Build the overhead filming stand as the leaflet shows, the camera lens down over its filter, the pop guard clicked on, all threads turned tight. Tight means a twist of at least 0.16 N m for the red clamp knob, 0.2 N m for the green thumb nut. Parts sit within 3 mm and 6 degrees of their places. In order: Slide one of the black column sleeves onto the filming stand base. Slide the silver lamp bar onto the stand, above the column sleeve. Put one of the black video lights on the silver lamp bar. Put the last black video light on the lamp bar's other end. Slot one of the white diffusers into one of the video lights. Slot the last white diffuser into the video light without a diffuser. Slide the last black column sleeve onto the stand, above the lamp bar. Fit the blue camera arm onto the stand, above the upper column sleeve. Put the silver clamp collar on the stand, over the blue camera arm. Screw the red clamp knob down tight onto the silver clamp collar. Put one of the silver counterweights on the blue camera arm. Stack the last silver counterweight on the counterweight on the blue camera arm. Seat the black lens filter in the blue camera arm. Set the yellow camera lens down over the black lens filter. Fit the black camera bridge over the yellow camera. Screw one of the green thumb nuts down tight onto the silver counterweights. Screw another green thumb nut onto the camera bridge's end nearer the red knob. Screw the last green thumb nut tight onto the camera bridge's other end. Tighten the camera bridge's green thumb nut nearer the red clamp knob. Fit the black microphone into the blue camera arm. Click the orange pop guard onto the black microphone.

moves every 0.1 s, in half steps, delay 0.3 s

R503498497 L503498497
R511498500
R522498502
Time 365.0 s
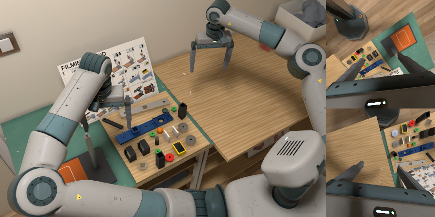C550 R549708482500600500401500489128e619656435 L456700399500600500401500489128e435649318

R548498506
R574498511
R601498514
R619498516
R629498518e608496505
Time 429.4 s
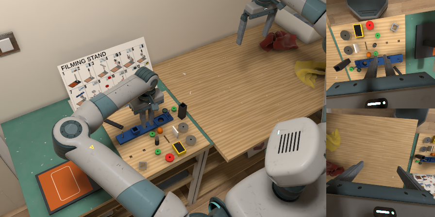C550 R598696517500600500411500455128e654651457 L492750440500600500414500448022e439675373

L596540519
L573530513
L549520508
L525508503
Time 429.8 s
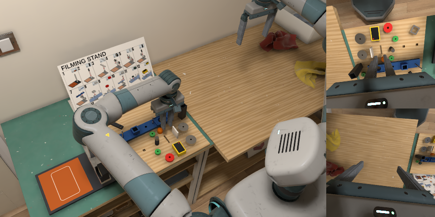C550 R598696517500600500411500455128e654651457 L511758444500600500415500448022e450678385

hold
hold
L501500497500500500500
hold
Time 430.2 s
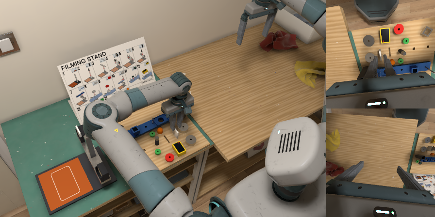C550 R598696517500600500411500455128e654651457 L517761445500600500415500448022e454680389

L499502498
L499512498
L498524496
L498534496
L498536496e502520506
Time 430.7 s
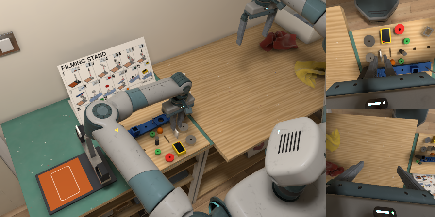C550 R598696517500600500411500455128e654651457 L518761445500600500415500448022e454680390

L499524498
hold
L499502498
hold
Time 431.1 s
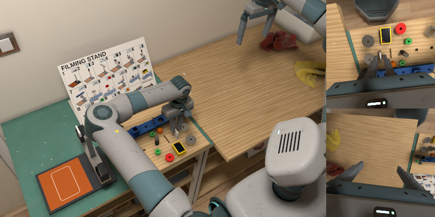C550 R598696517500600500411500455128e654651457 L517767445500600500415500448022e454683390

L499500498500500500478
hold
hold
L498498496
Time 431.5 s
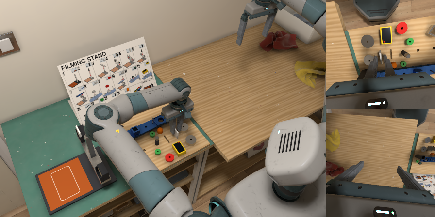C550 R598696517500600500411500455128e654651457 L518768445500600500415500448019e454683390

hold
hold
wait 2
L498498496
L497498497
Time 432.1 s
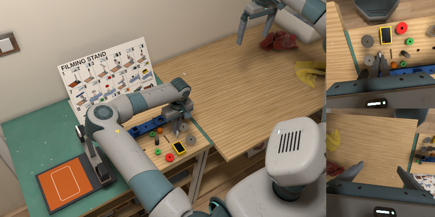C550 R598696517500600500411500455128e654651457 L517768445500600500415500448005e454683390

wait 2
L498486496
L496470495
L482444483
L467424466
